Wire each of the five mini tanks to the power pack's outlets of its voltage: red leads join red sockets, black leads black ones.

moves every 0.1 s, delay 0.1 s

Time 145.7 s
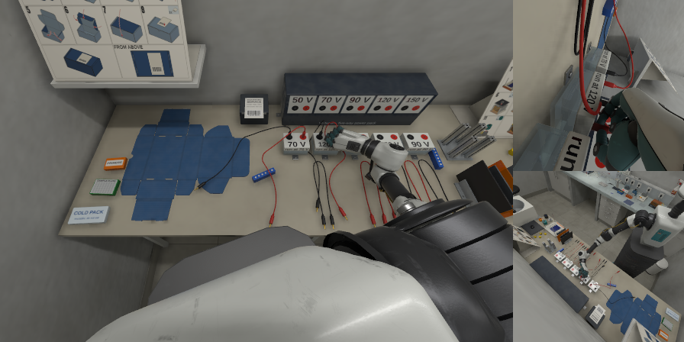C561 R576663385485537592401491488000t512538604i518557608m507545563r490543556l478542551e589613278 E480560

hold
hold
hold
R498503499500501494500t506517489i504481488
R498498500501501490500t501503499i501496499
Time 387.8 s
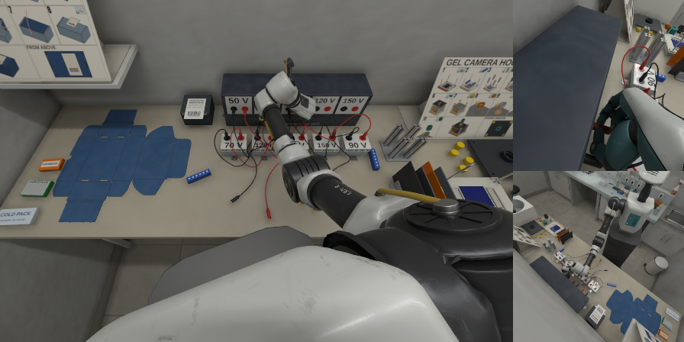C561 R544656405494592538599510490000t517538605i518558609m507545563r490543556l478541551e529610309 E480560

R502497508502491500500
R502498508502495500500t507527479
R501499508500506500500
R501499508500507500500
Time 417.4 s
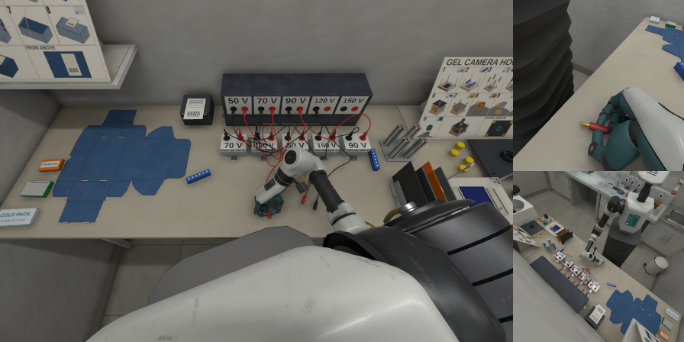C561 R511680308508588454401500483000t518536605i519556607m506544570r490540562l479539556e563628269 E480560

Rm500500497r500500497l500500498
Rm500500497l500500498
Rt504527479m500500497r500501497l500501498
hold
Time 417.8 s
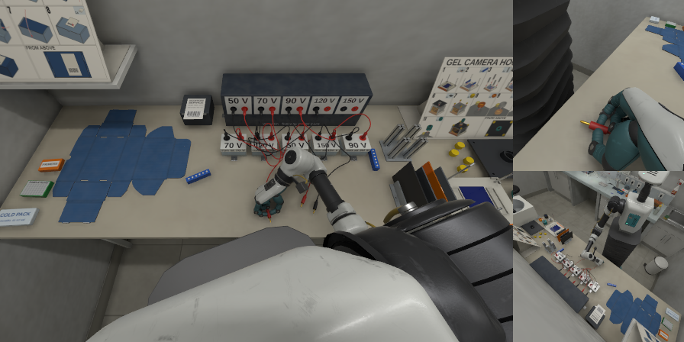C561 R511680308508589454401500483000t518537605i519556607m506544566r491540559l479540553e563628269 E480560

Rm500501498l500501498
Rm500501498r499501499
hold
R499491501505497501500
R500474504514493502500r500502499l500501500
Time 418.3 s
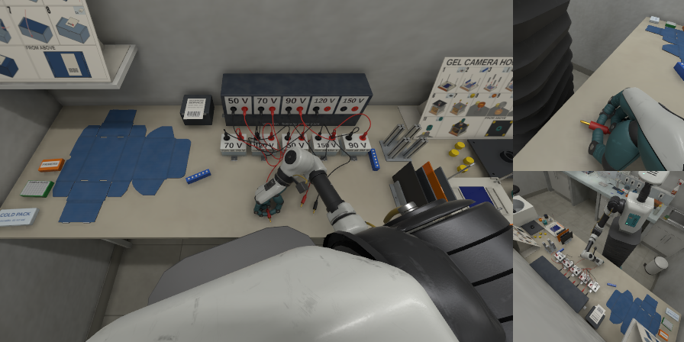C561 R511680308508589454401500483000t518537605i519556607m506545563r490542557l479541551e563628269 E480560

R501455506525487503500t504526480i507474478
R502442505533481504500t503522484i506477482m500501498r500501498l500501499
R503438503537476504500t502519488i505480486r500501498l500501498
R505439501538472503500t502518488l500501499
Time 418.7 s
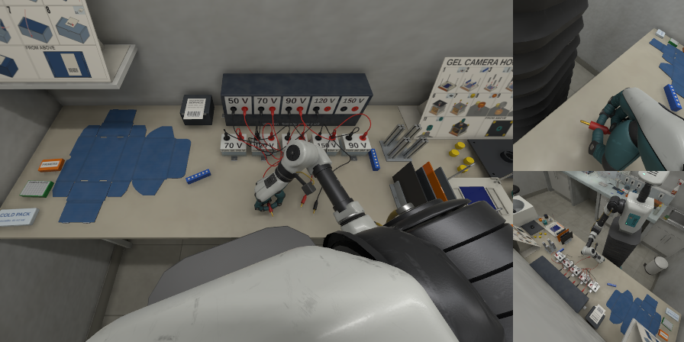C561 R512667311510598482405504469000t518537605i519556607m506545562r490543556l478542551e569626266 E480560

R507443501538469502500t502521485i505478483r500501500
R508450501536466500500t503524482i506476480m500500501r500500501l500499501
R509456503535464497500t504526480i507474478
R510462505533462494500t504527478i507473476
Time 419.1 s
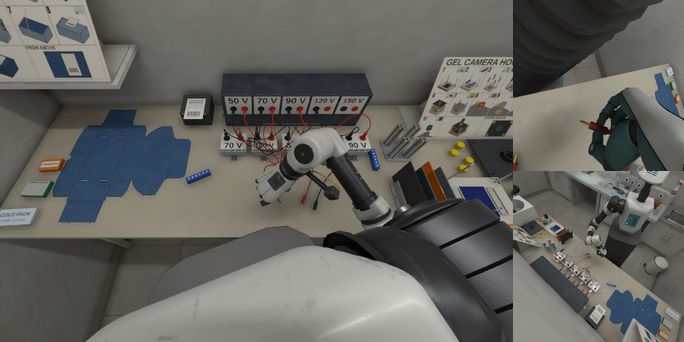C561 R514646314503594533422524441000t518537605i519556608m506546561r490544555l478543550e581621266 E480560

R511467508532461492500t504525481i507475479
R512472512530460489500t503522484i506477481
R512477516528460487500t503525482i506475479
R513480519526460484500t504525480i507475478l501500500
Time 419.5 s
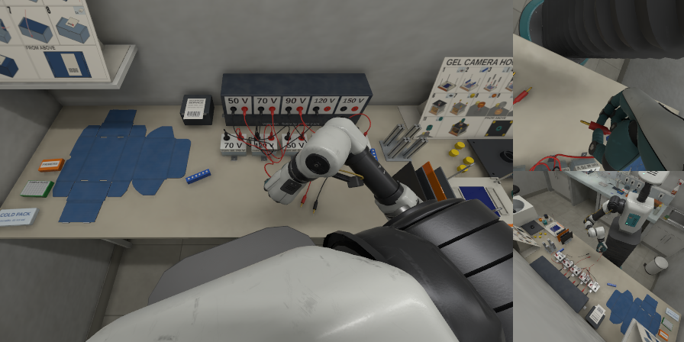C561 R518633318485573567460557428000t518537605i519556608m506546562r490544555l478542550e592612271 E480560

R514484523524459481500t503522484i506477482r499500499
R516488528522459479500t502518488i504480486m500500498r499501498l500501499
R519491533520459476500t502514491i504484489
R522494539518460474500t501512493i503486491m500500499r500500499
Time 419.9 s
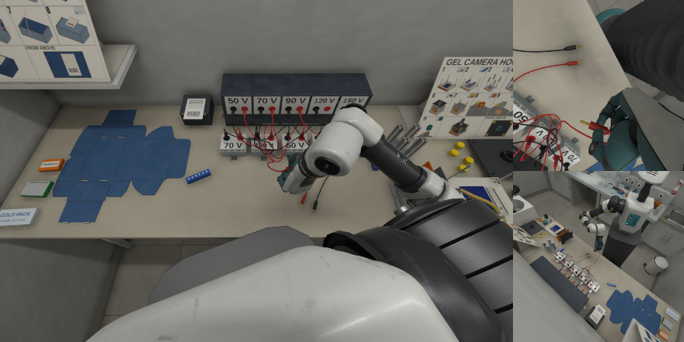C561 R523626326462556573512582444000t518537606i519556608m506546561r490544555l478542550e601601277 E480560

R527498546516461472500m500500501r500500501l501500501
R532501554513462471500t501514492i503485490m500500502l501499501
R538504559510464470500r500500501
R543507562506469472500t502518489i504482487
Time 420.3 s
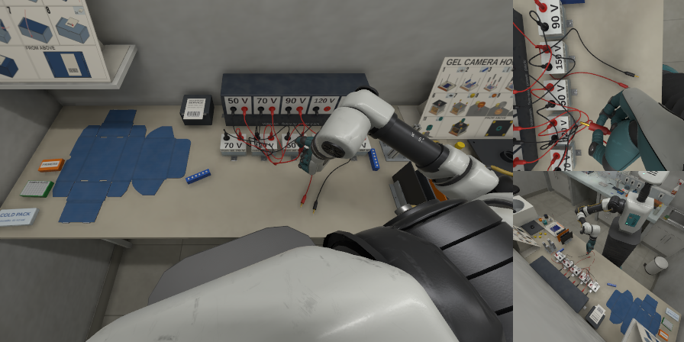C561 R533625342446558561560577480000t517536606i519556608m506546561r490544555l478542550e608589282 E480560

R546510561503475475500t503521486i504480484
R549512559500482480500t504524484i505477482
R551517555498488484500t504526481i506475479
R550524550495494491500t505528478i507474476
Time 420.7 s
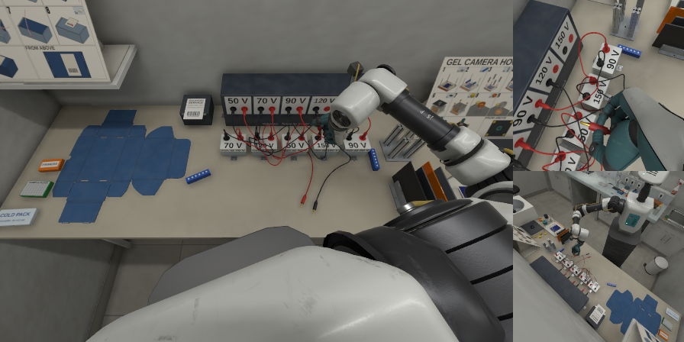C561 R553630367450574544585551511000t517536606i519556608m506546562r490544555l478542550e608585286 E480560

R545531544493500497500
R532535534491507503500
R518533522492509506500
R505521510495507505500
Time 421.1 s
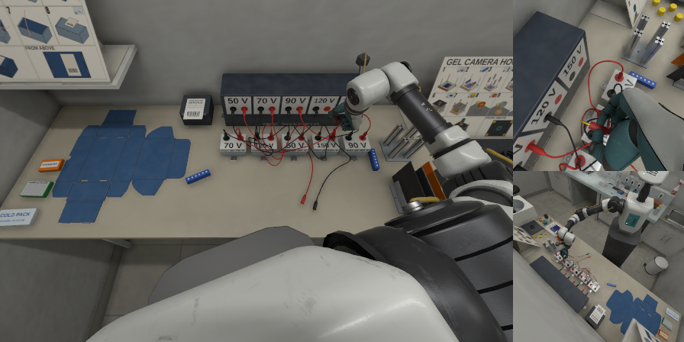C561 R568642382452579537587550505000t518537605i519556608m506546562r490544555l478542550e600594290 E480560

R500508502
Rt504526479
Rt503523483i506476480
Rt502519487i505479484m500500498r500501498l500501499
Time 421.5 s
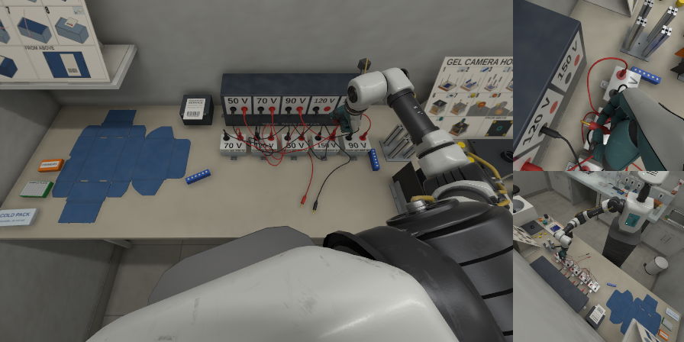C561 R569646384451579537585553500000t518537605i519556608m506546562r490544555l478542550e599595291 E480560

Rt502516490i504482487
Rt501512493i503486490m500500499r500500499
R498498499m500500501
hold
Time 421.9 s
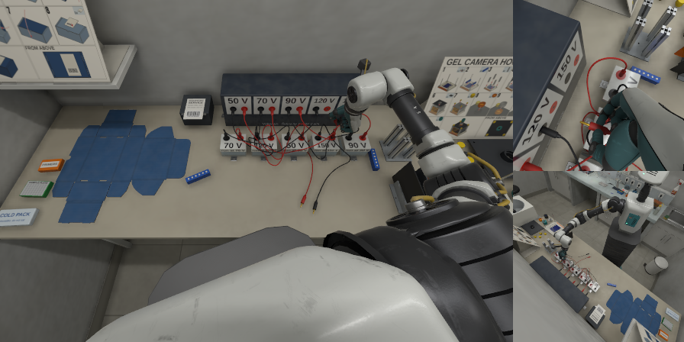C561 R569646384451579537585553500000t518536606i519556608m506546561r490544554l477543549e599595291 E480560

Rr500500501l501499501
hold
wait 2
R499506508500501500500
R499514518499503500500
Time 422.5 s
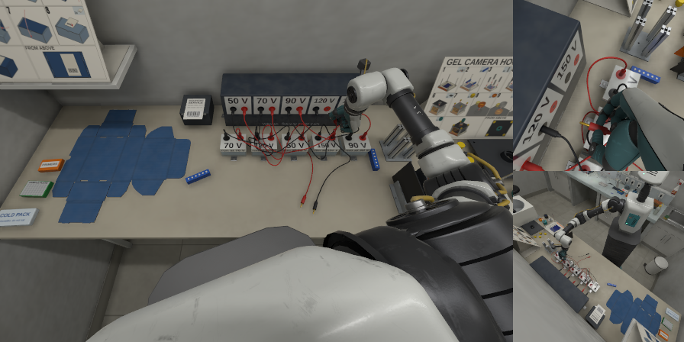C561 R569645384451579537585553500000t517536606i519556608m506546562r490544555l478542550e599595291 E480560

R499522527498505500500
R499523530497506500500t502515491i503485489m500499501
R498519527t503518489i504482487
R498512521t503521487i504480484
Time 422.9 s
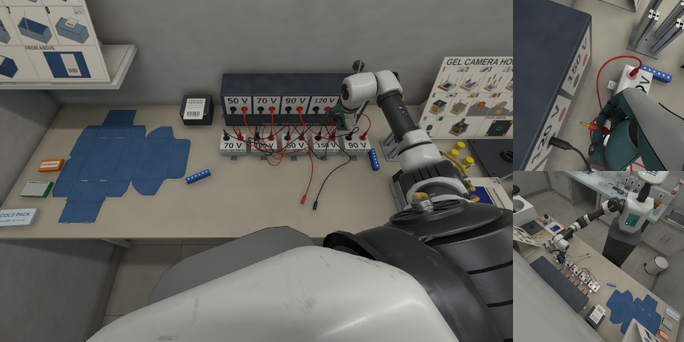C561 R569654394453580537584553493000t517536605i519556608m506545562r490544555l478542550e585602300 E480560

R499505513t504524484i506478481
R500500508
R500498505t502519488i504481485m500501499r500500499
R500497505t502515492i504484489l500501499
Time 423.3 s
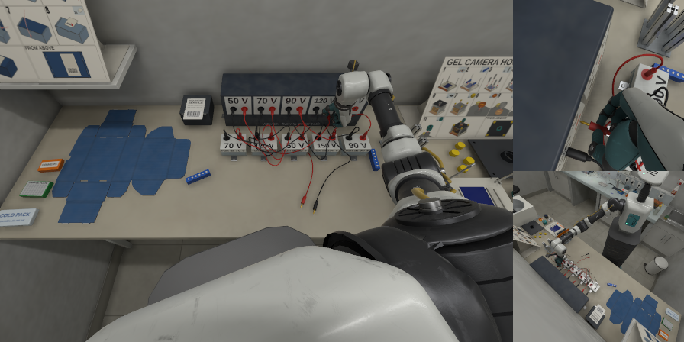C561 R569657399453580538585553493000t518536605i519556608m506545562r490544555l478542550e582601303 E480560

R499498503t501513493i503486491l500501500
Rt502513493
Rt503516491i504483488m500499501r500500501l501499501
Rt503519488i505481485
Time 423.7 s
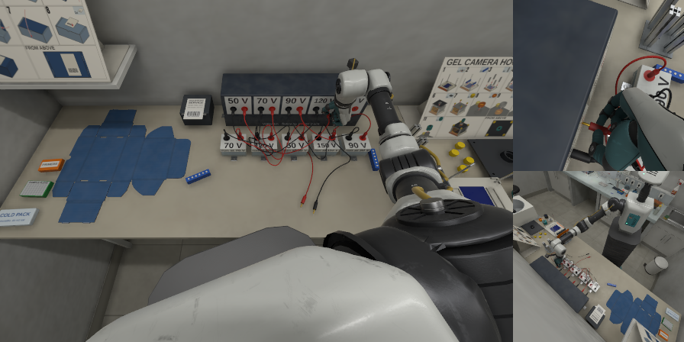C561 R569656400453580538585553493000t517536606i519556608m506546562r490544555l478543550e581601304 E480560

Rt503522486i505479483
R500498503500501500500t504526481i506476478
R500498507499503500500t505528479i507474476
R500497511498504500500
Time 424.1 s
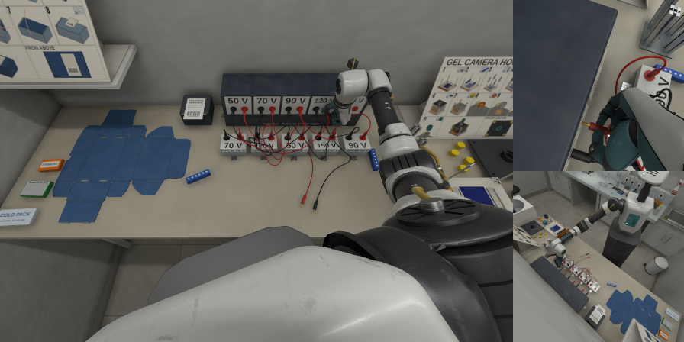C561 R569656401454580538584553492000t517536605i519556608m506545562r490544556l478542551e580601305 E480560

R500498512497505500500
R500498511496506500500
R500497511494510500500
R500497511496506500500
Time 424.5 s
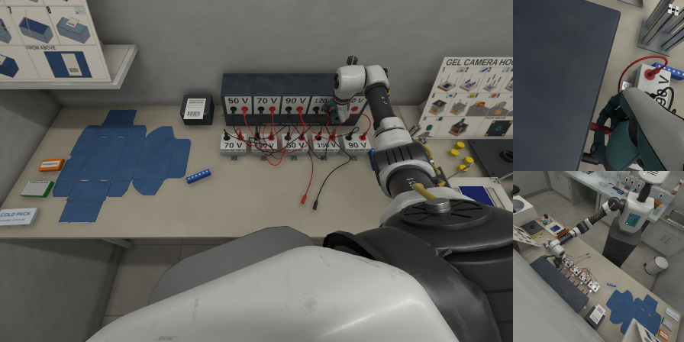C561 R570656404456582538584553484000t515537605i519556608m506545562r490544556l478542551e576599311 E480560

R501498511503496500500
R501499509
R500499507500501499500
R500499508497506499500
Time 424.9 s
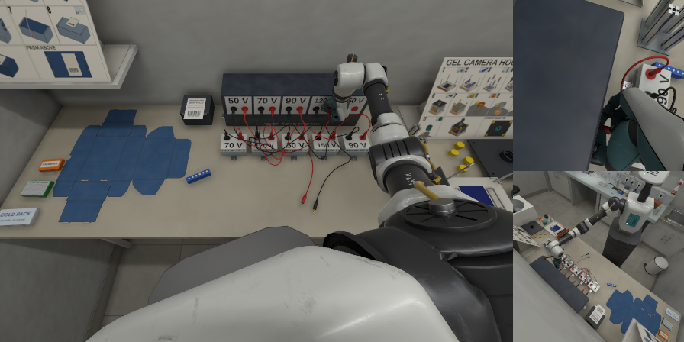C561 R570656405455581537584553485000t513538605i519556608m506545562r490544556l478542551e575598312 E480560

R500499507499502500500
R500499507502497500500
hold
hold
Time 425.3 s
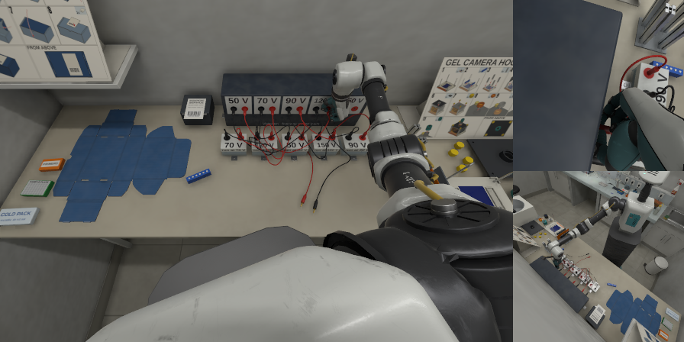C561 R570656406456582537583552482000t513538605i519557608m506545562r490544556l478542551e575598313 E480560

hold
R501499502504495500500t505515491i504484490
R500500499506492500500t499500500i500499500
R500500498505492500500t500498500i500502500
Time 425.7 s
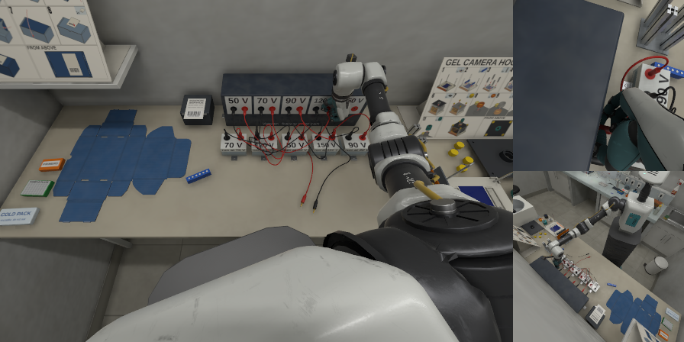C561 R570656406456582537584552485000t513537605i519556608m506545562r490544556l478542551e576599312 E480560

R500498498t500496500i500504500
R503490494t501494500i499507500m500499503r500499502l500499501
R507480489t503494501i499506500m500499507r500496504l501498505
R510471479t504497501i499503500m500499508r500499505l500499504
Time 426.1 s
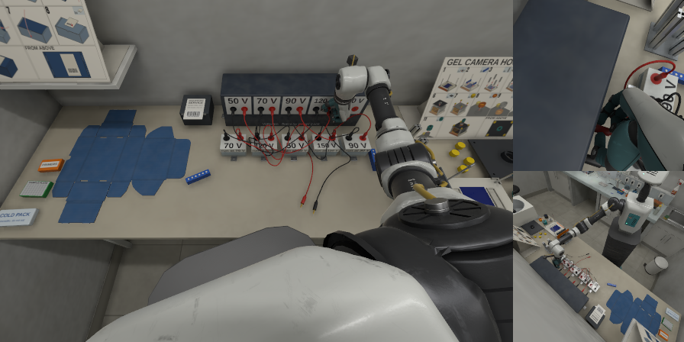C561 R570655403453580538585553492007t513531605i518562608m506544564r490543557l478541551e581599306 E480560

R509470472m500500506r500499503l500499503
R505478476t502501501m500500505r500501504l500499504
R501489488m500500502l501499504
Rm500500502r500501503
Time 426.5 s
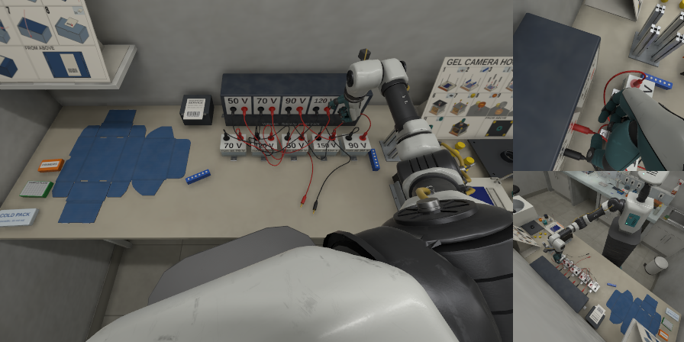C561 R573646395453580538585553493009t517530606i518564608m506543573r490541562l478539557e589597300 E480560

Rr500500502
Rl500500501
R498493493502502500500t499489501i499512500
R496482481506505500500t497481508i497522511r500499501
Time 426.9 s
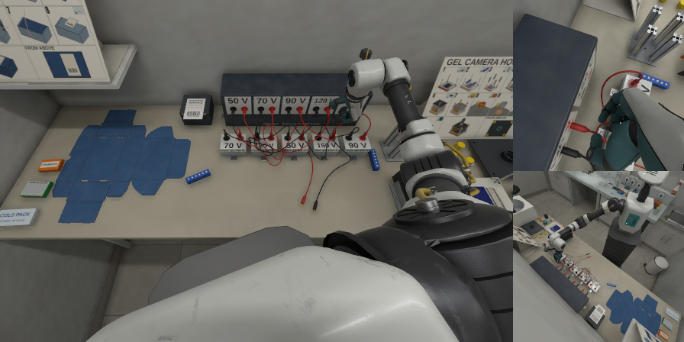C561 R573646395453580538584553493009t517530607i518564608m506543574r490541565l479539559e590597299 E480560

R492480467507514505500t497481511i498519511
R488487456504527514500t497488508
R486499451499538522500t499495504
R487507452494544524500t500497501
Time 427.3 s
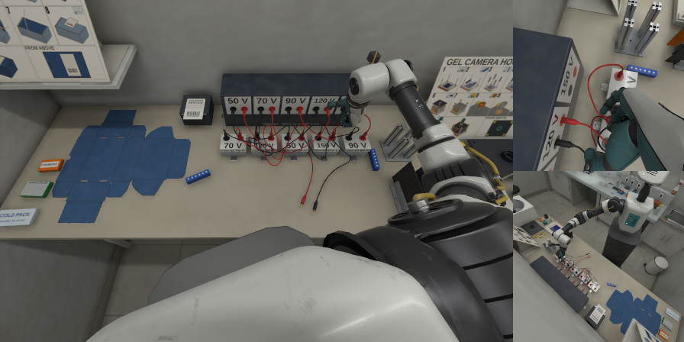C561 R570640384457572554575562477040t514509617i515586619m506543574r490541566l478539559e602592289 E480560

R489511455490545523500
R491513457487545522500t501499500
R492514458485546521500
R493514459483546519500
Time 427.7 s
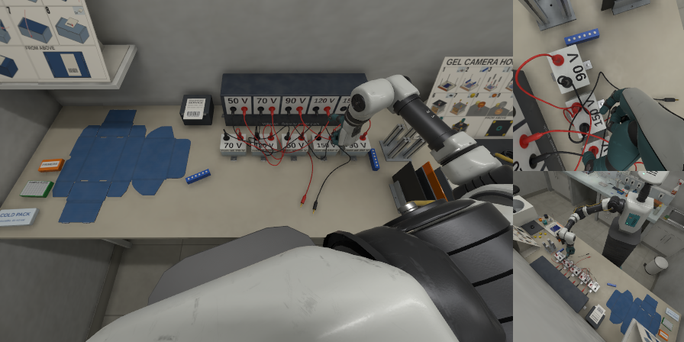C561 R567645368472569567530572438042t515507618i515586619m506543574r490541566l478539559e608587283 E480560

R493513460482546517500
R494513461480545515500
R493513463479545513500
R493512464477545512500
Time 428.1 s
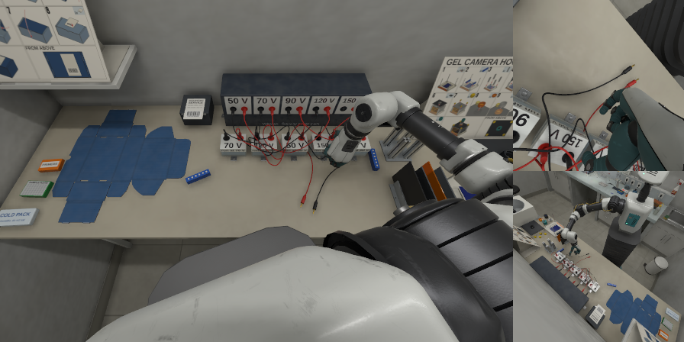C561 R566650354491578561479559422042t515507618i515586619m506543574r490541566l478539559e610585281 E480560

R493512466476545510500
R493511467475544509500
R493511469474543508500
R493510471474543507500
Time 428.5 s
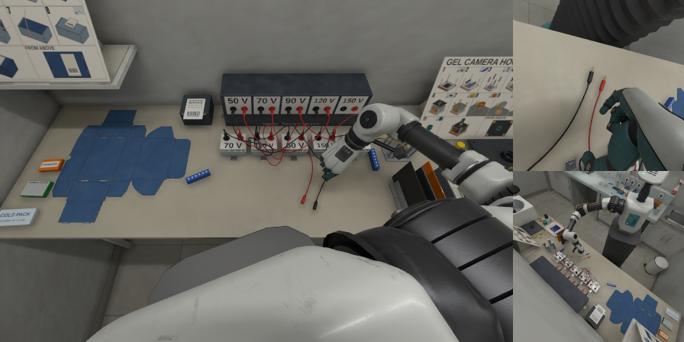C561 R564656339509595530425526440042t515507618i515586619m506543574r490541566l478539559e611586276 E480560

R494511473473543506500
R494512475472543506500
R494514477471542506500
R495516479470541506500
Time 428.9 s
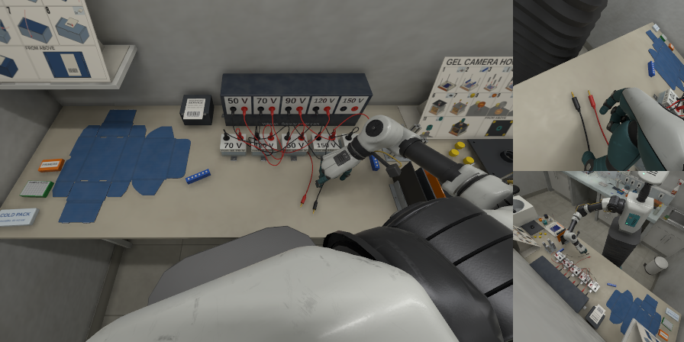C561 R562660328508600495403507478042t515507618i515586619m506543574r490541566l478539559e611589273 E480560

R495519483473537505500
R497521488477532505500
R497519493485523504500
R498510496492512502500
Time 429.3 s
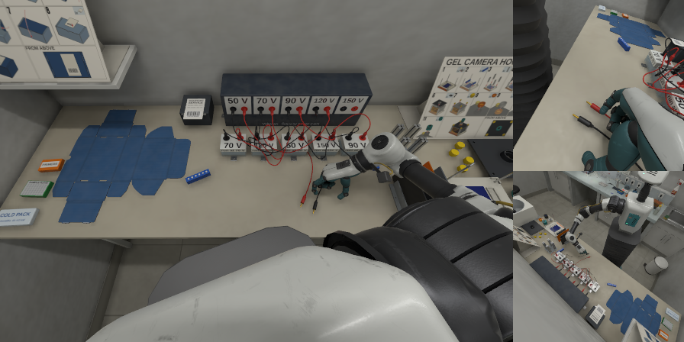C561 R560667321490591461403500526042t515507618i515586619m506543574r490541566l478539559e608596267 E480560

R499503499
hold
hold
hold
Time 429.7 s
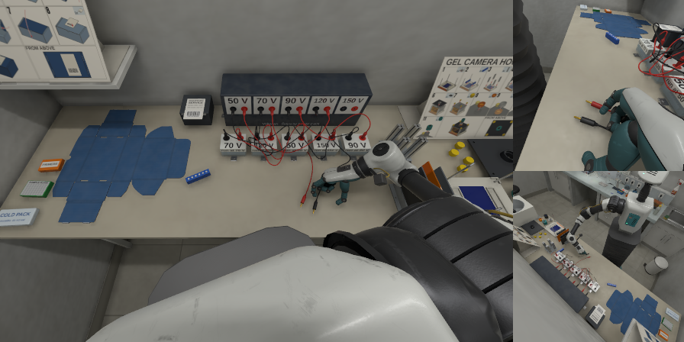C561 R560670320483588456407500536042t515507618i515586619m506543574r490541566l478539559e606598266 E480560

hold
hold
R499498501
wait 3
R496504493
R492510486
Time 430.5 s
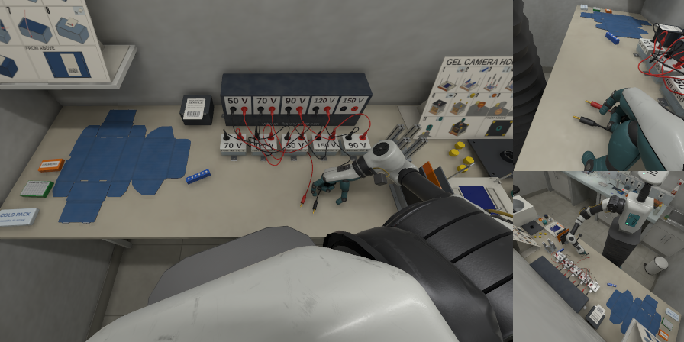C561 R560670320484588456407500536042t515507618i515586619m506543574r490541566l478539559e606598266 E480560

R491514484
R493514489
R497511495501501500500
R499508498
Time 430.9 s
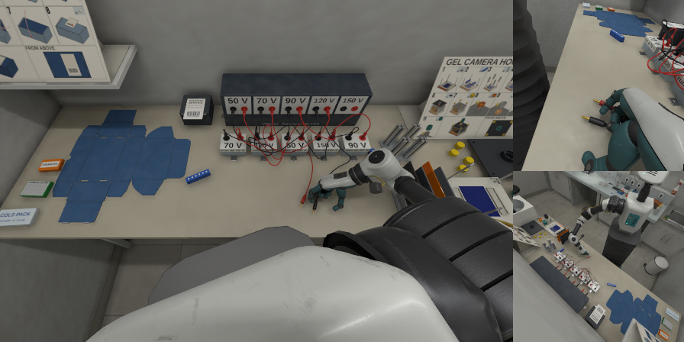C561 R557675315484588456407500536042t515507618i515586619m506543574r490541566l478539560e604601262 E480560

R504504499
R509501497
R512500495
R512499495
